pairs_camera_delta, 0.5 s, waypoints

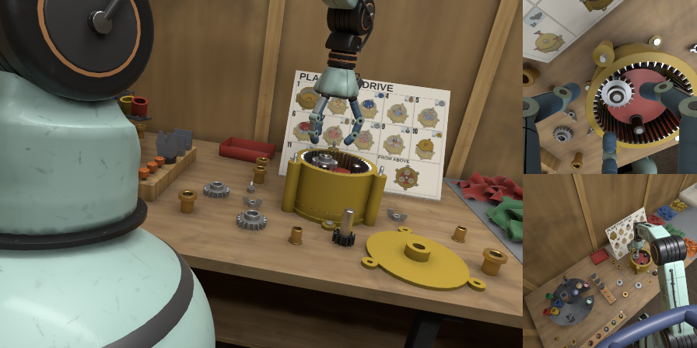R 149 -87 821, -13 93 35, 29 37 -88, 75, tips 0 -46 147, 40 22 146, -40 22 146. Base. Camera 342, 12 -93 -35

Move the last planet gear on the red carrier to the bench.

position x=-7 y=+38 z=+13 rotation rx=+0.2 ry=-1.5 rz=-0.6 grip=-1 thumb thumb_x=+0 thumb_y=+0 thumb_z=+0 index index_x=+0 index_y=+0 index_z=+0 middle middle_x=+0 middle_y=+0 middle_z=+0 | base forward=+0 left=+0 turn_left=+0.0
